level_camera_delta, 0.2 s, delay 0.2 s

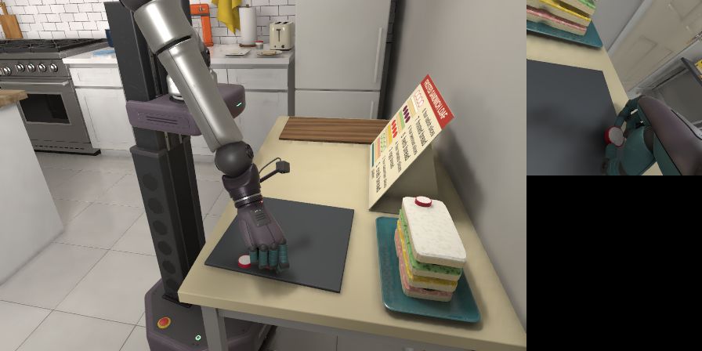R -5 509 552, -1 100 0, 49 1 -87, 16, tips 17 24 106, 17 66 108, 6 43 69, -10 41 62, -21 40 56. Base. Camera 522, -2 47 88, 100 4 0

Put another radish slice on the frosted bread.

R567436504500482500499t500500500i500498500m500500502r500499501l501499502 B500500500
